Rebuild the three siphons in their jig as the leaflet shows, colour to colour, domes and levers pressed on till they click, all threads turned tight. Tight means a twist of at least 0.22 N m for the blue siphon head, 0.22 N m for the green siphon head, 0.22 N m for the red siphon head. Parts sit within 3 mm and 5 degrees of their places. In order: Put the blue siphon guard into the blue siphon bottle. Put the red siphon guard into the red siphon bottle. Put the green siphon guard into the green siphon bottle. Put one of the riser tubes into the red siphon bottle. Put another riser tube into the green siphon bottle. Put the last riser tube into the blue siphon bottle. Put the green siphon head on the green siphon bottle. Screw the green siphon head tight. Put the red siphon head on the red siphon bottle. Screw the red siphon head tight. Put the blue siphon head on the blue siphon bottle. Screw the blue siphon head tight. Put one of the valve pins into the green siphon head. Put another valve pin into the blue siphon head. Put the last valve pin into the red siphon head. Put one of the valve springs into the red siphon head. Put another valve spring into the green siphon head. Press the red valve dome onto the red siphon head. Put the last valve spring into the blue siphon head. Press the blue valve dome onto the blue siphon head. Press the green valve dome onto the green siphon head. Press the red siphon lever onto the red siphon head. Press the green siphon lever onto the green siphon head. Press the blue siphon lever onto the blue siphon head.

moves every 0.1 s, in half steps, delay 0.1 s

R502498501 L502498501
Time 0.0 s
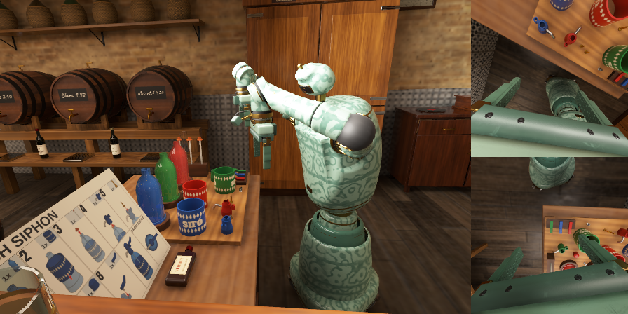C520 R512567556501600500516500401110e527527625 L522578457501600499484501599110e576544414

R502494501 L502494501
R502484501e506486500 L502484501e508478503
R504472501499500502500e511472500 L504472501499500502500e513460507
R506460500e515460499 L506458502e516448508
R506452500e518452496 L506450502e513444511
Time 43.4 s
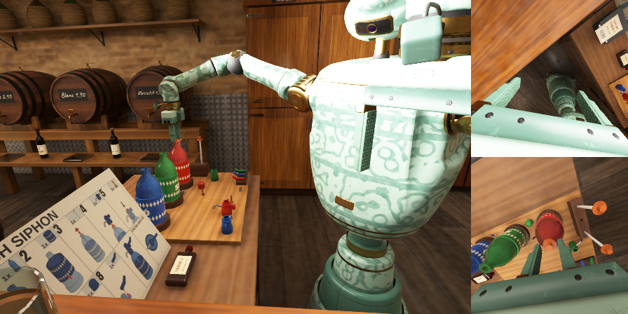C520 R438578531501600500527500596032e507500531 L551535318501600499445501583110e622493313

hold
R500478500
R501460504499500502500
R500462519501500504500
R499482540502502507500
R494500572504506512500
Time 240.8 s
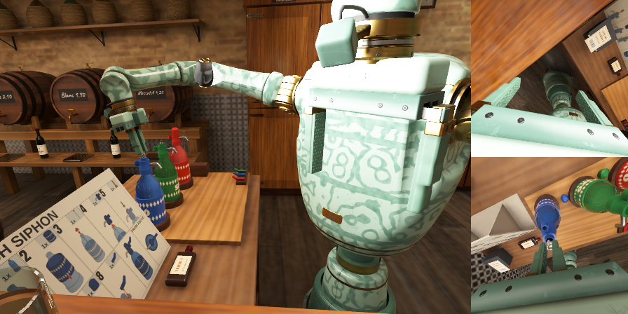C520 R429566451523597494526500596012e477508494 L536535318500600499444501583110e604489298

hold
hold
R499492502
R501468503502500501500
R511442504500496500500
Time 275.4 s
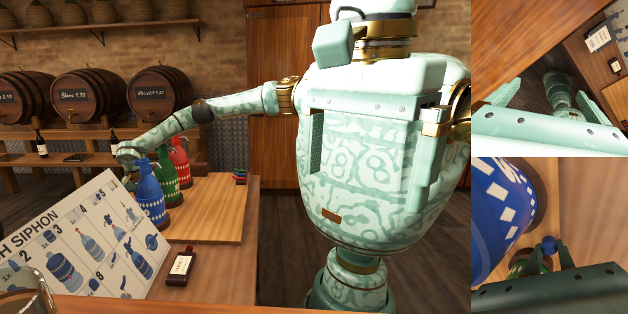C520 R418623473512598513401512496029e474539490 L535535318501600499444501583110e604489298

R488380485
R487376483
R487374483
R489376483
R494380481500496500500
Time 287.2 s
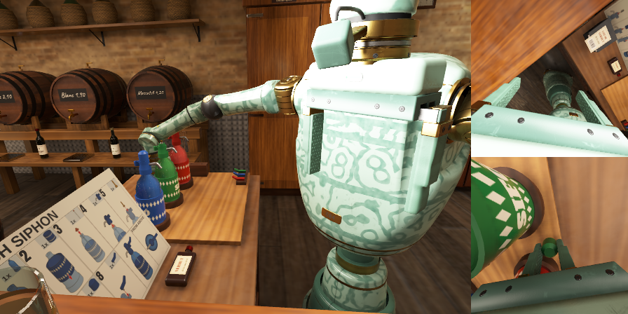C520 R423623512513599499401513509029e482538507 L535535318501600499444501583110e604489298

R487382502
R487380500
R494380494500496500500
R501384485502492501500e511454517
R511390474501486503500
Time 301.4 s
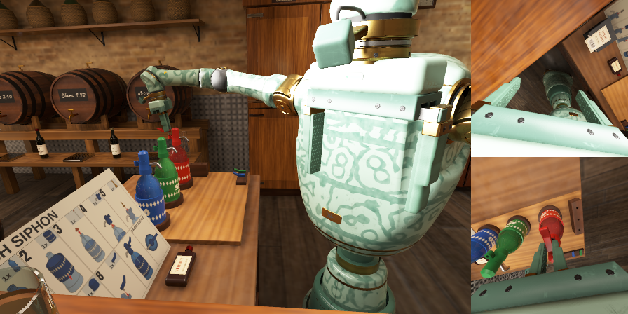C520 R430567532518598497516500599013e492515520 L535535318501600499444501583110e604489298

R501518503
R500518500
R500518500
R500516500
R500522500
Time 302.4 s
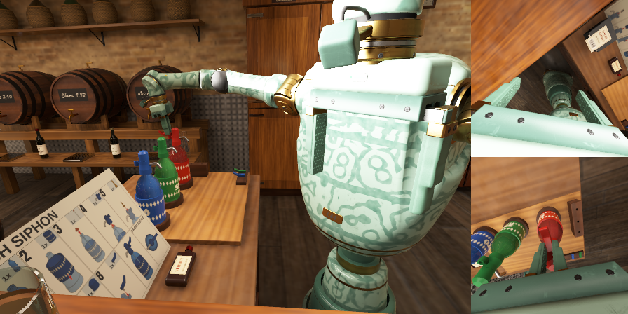C520 R430571532518598498515499599013e491517519 L536535317500600499444501583110e604489298

R502504501
R500502500
hold
hold
hold
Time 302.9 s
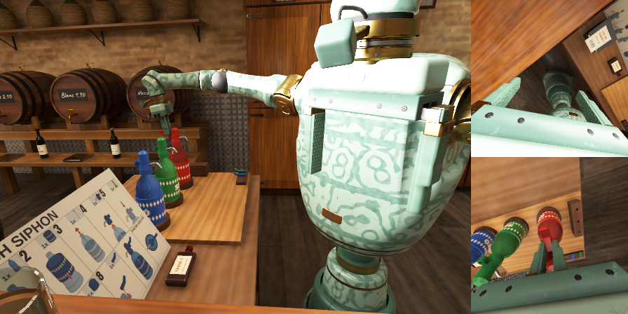C520 R430571532518598498516499599013e492517520 L536535317501600499444501583110e604489298

R503498499
R503494499
hold
R501494498
hold
hold
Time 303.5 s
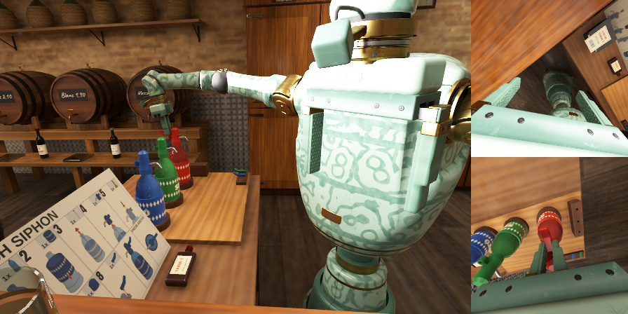C520 R430571532518598498516500599013e492517520 L535535318501600499444501583110e604489298

R502498501
hold
hold
R501498498500500500500
R500500500
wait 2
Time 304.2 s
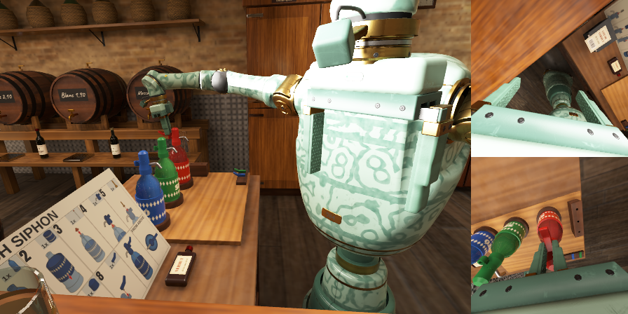C520 R430571532518598498516500599013e492517520 L535535318501600499444501583110e604489298

hold
R502500501500500500514
hold
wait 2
R500498500
hold
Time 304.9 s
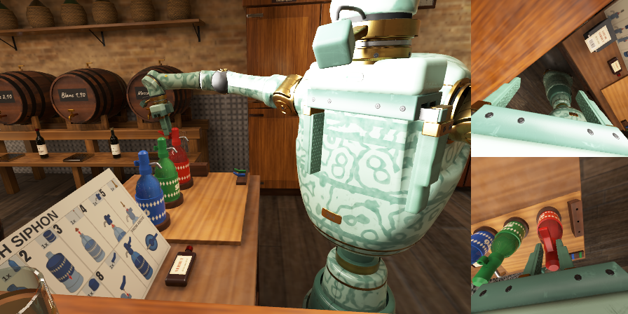C520 R430571532518598498516500599027e492517520 L535535318501600499444501583110e604489298

Re499486496
Re498480495
Re498476493
hold
Re498482493
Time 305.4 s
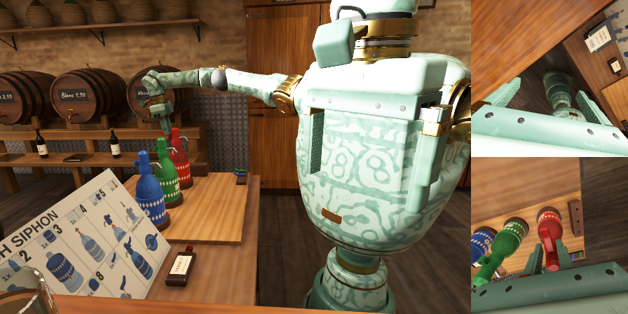C520 R430571532518598498516500599027e492513519 L535535318501600499444501583110e604489298

R500494500e498474489
R502472501e498466487
R504448499e501466490
R514432503e513462500
R527432507e527464514
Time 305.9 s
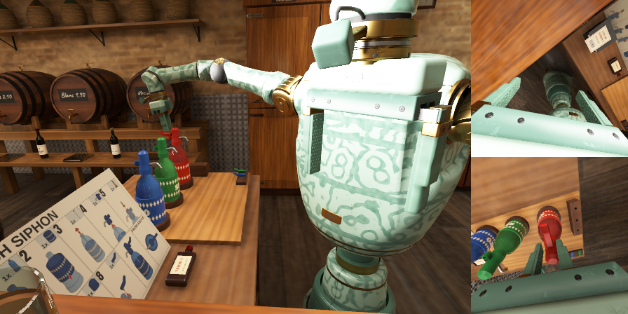C520 R431565532518598498516500599027e491507517 L535535318501600499444501583110e604489298

R544458513e546470533
R557486518501498498500e560476542
R571514522501496498500e570478548
R584538525e579478547
R594552529
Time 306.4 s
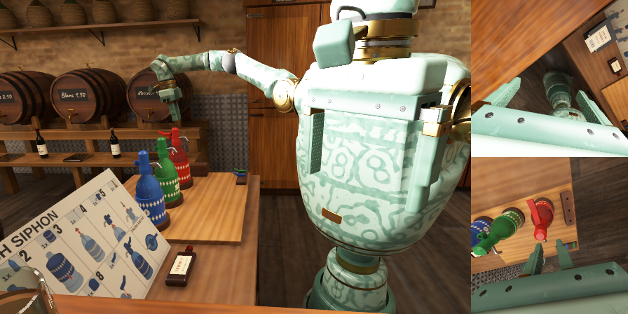C520 R442557536517598498514499599027e504499525 L535535318501600499444501583110e604489298

R604560530501498498500
R608562531500498500503
R612564533500498500500
R612564533501496498500
R612564533
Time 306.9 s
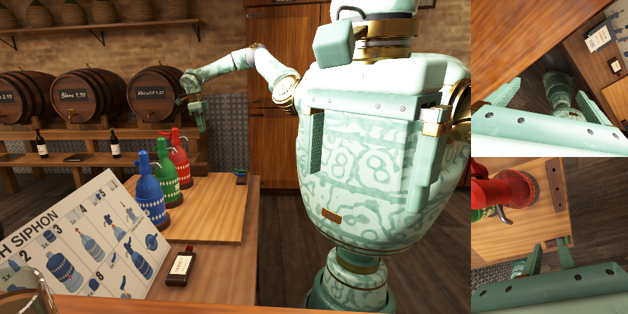C520 R469573544517599499513499599030e528494535 L535535318501600499444501583110e604489298

R608564531e573506515
R604568530500498500500e567512513
R596574529
R581580522500498500500
R562586515
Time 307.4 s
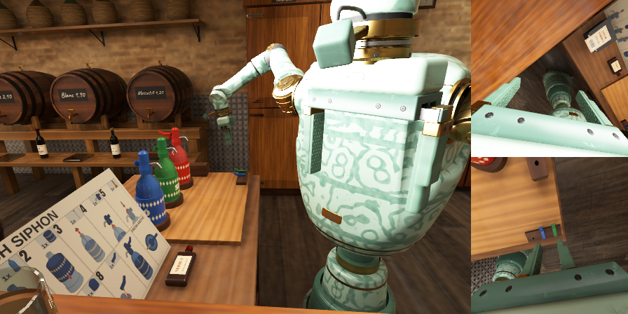C520 R497591552517599499511499599030e546496538 L535535318501600499444501583110e604489298

R542584508
R526574505e495540513
R516554501
R508534501
R504514499
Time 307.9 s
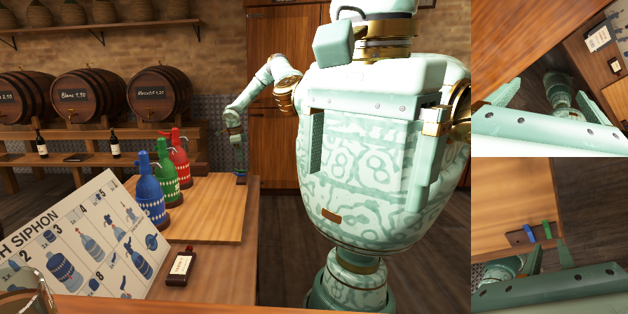C520 R508611554517598499510500599030e547505541 L535535318501600499444501583110e604489298

hold
R500500500
hold
hold
R503516499498500499500
R505532498
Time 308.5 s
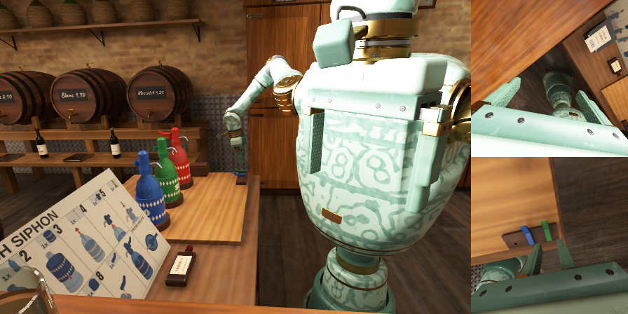C520 R508613554517598499510499599030e546506542 L535535318501600499444501583110e604489298

R505540498
R506540500
R506534500
R504526499
R503514499
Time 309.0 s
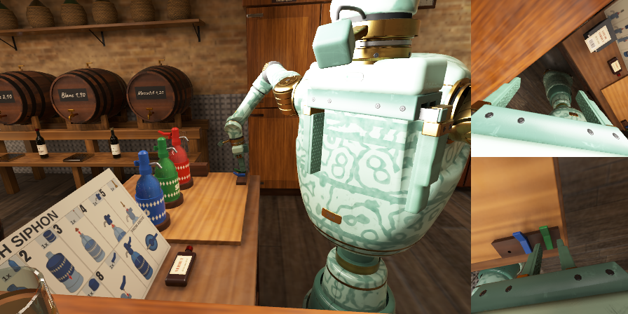C520 R510623553518598498510500599030e543512543 L535535318501600499444501583110e604489298

hold
hold
hold
R500498500500500500470
hold
hold
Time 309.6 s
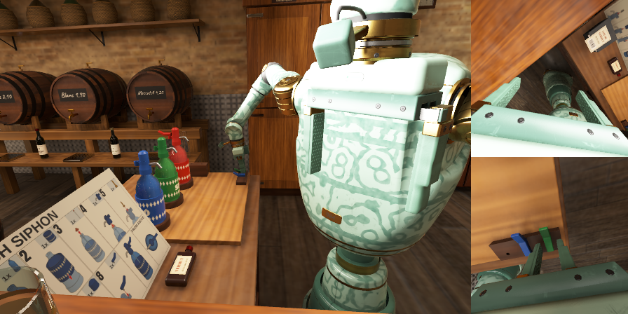C520 R510624553518598498510500599027e542512543 L535535318501600499444501583110e604489298

hold
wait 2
R500484500
R498466499e516482497
R489456490e514478496
R474452476
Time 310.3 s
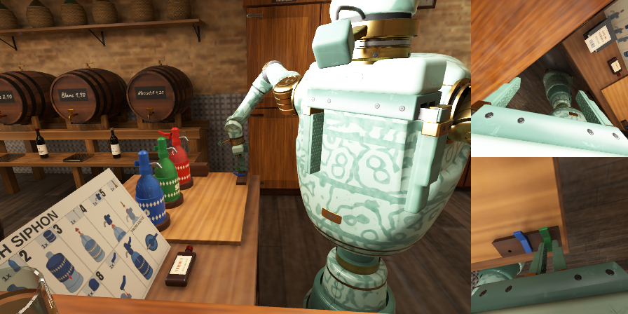C520 R510621553517598498510500599013e544510543 L535535318501600499444501583110e604489298

R451444459
R432436445
R421432434e469480491
R420430432e467488493
R419430429e460494492
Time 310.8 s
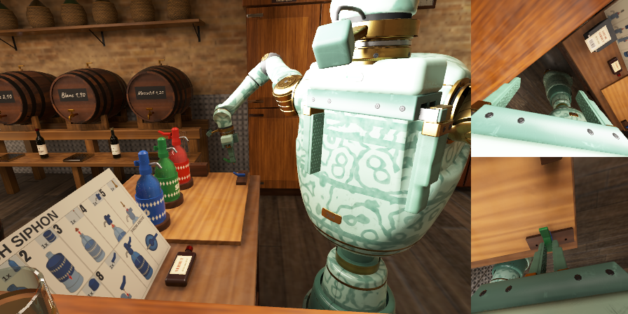C520 R496606542518598499510500599013e540503541 L535535318501600499444501583110e604489298

R421430430
R418428431
R418428431498502499500
R418430431
R418430431e438518485
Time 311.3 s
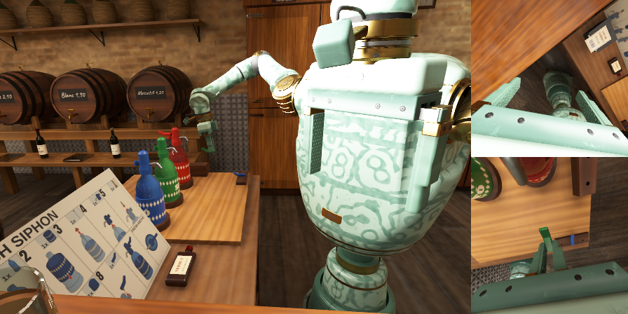C520 R474587524518598498511500599013e529501538 L535535318501600499444501583110e604489298

R418428431e434526483
R420430432
R428436439
R435444443
R442452452e434550471
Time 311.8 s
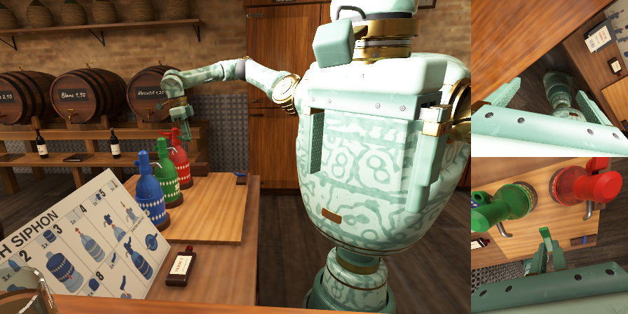C520 R453569507518598498511500599013e511507533 L535535318501600499444501583110e604489298

R457464464500502500500e447550475
R469474474e461532478
R475476481e470498477
R477478481
R474476478
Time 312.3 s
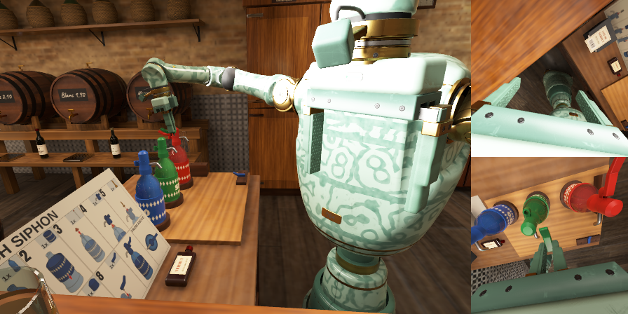C520 R443560498519598499511499599013e499514526 L535535318501600499444501583110e604489298

R469474472e475444462
R454468463e465434441
R442468452
R446494454
R459524465
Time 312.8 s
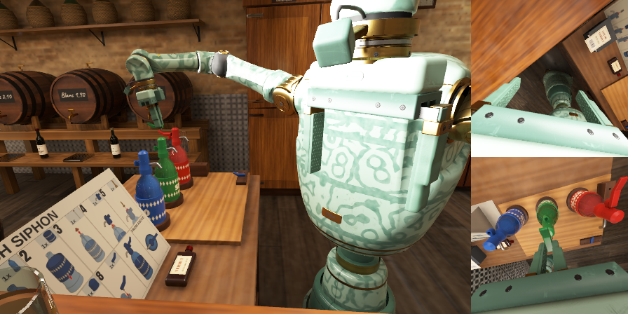C520 R432553490519598499511499599013e491500513 L535535318501600499444501583110e604489298

R474546483
R487554493
R496546499
R499534502
R502516501
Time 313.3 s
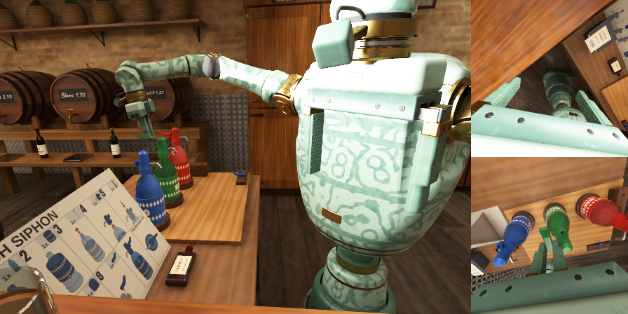C520 R426563484518598498511499599013e485503506 L535535318501600499444501583110e604489298

R502504501
hold
hold
hold
R501502515
R503506533
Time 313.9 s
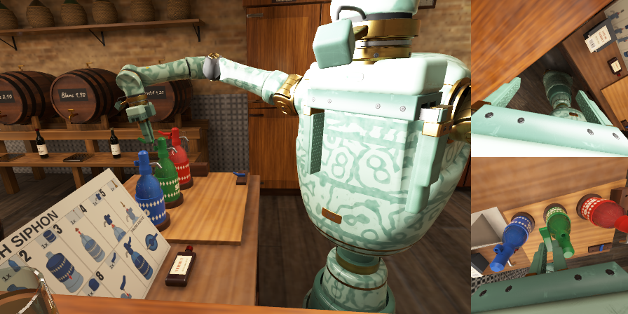C520 R426565484518598498512500599013e485504507 L535535318501600499444501583110e604489298

R503508539
R503508535
R503512522
R501516509
R501518503
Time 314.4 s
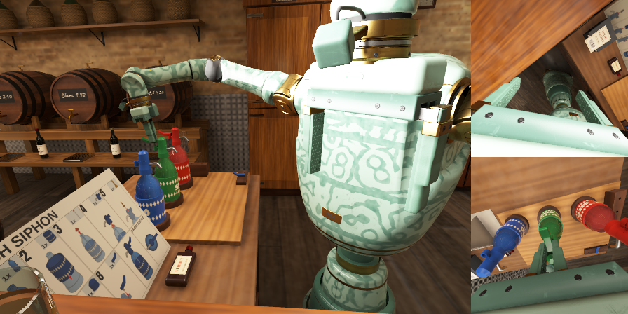C520 R426568492518598498512500599013e487505511 L535535318501600499444501583110e604489298

R500516500
R502518501
R502518501
R502524501
R502528501
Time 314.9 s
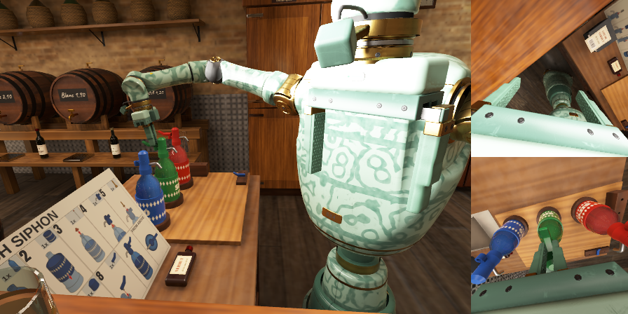C520 R426571492518598498511500599013e486507510 L536535317501600499444501583110e604489298

hold
R501526503
R501516503e503516510
R503506503e503510510
R502504501
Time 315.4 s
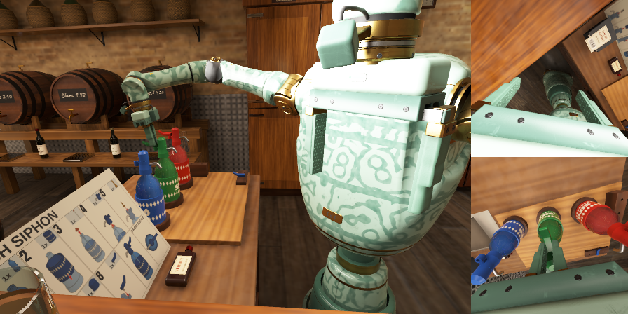C520 R426571492518598499511499599013e486507510 L536535317501600499444501583110e604489298

R502502501
hold
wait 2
R502498501
R502496501
hold
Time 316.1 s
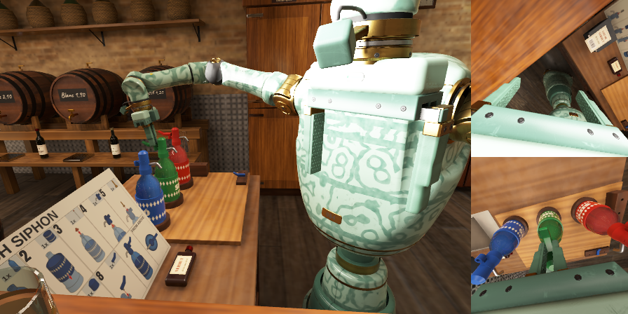C520 R426571492518598498511500599013e486508511 L535535317501600499444501583110e604489298

hold
hold
R502496501501502498514
hold
hold
hold
